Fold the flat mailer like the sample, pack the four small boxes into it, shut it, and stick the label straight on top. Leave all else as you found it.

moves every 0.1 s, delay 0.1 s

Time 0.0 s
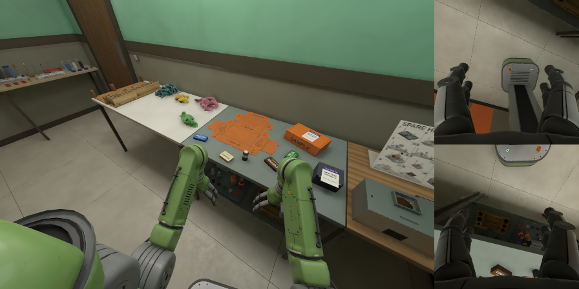C541 R561651325500600500403500523126t518426647i518574647m482574647r482426647e555614253 L483651340500600500597500477126t518574647i518426647m482426647r482574647e462616272 E514542

R500499499 L500499499
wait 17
R500499500501501500500 L500499500500496500500t500499500i500501500m500501500r500499500
R502497506502507501500t500506500i500494500m500494500r500506500 L501497507501478498500t500494500i500506500m500506500r500494500
R505494512503515501500t500512500i500489500m500489500r500511500 L502494514502458497500t500488500i500512500m500512500r500488500
R507492515504518501500i500489500m500489500r500511500 L502492518502448496500t500488500i500512500m500512500r500488500
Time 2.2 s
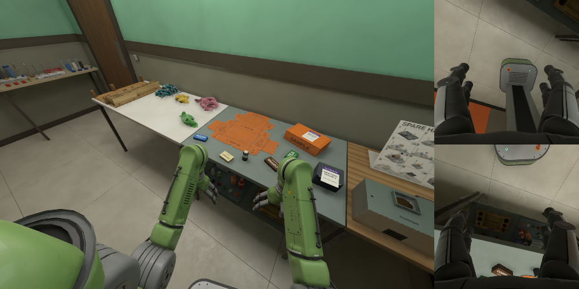C541 R561651327500600501404499527126t518427647i518572647m482572647r482428647e555615254 L483651342501600500599499489126t518572647i518428647m482428647r482572647e462616273 E514542

R507492515505519502500t500509499i500489499m500489499r500511499 L502492518502446496500t500491500i500511500m500511500r500489500
R508492515505519502500t500506500i500489500m500489500r500511500 L501492517502445495500t500494500i500511500m500511500r500489500
R509491514504519503500t500505500i500489500m500489500r500511500 L500492516501445494500t500495500i500511500m500511500r500489500
R511491513503519503500t500506500i500488500m500488500r500512500e505498511 L499492517500445494500t500495500i500511500m500511500r500489500
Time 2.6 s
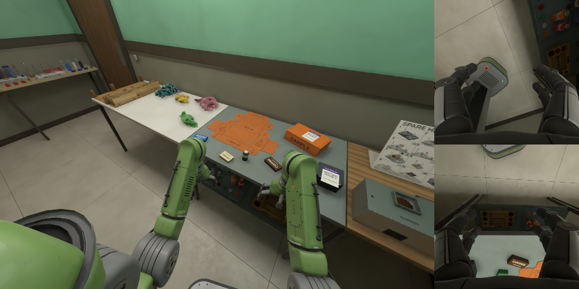C542 R564648333498600507414495551101t518441646i518558647m482558647r482442647e557617259 L484648349505600505579493561100t518559647i518442647m482442647r482558647e463618278 E514542

R512492512503519503500t500507500i500489498m500489498r500511498e505495510 L498492517498445494500t500494500i500511498m500511498r500489498
R512493512502518503500t500508500i500489494m500489494r500511494e506495509 L498493517497446493500t500492500i500511494m500511494r500489494
R514493511502518504500t500508500i500488488m500488488r500512488e507495510 L497493516497446493500t500492500i500512489m500512489r500488489
R515493510501519504500t500508499i500487486m500487486r500513486e507494510 L496493516496446493500t500491498i500513486m500513486r500487486
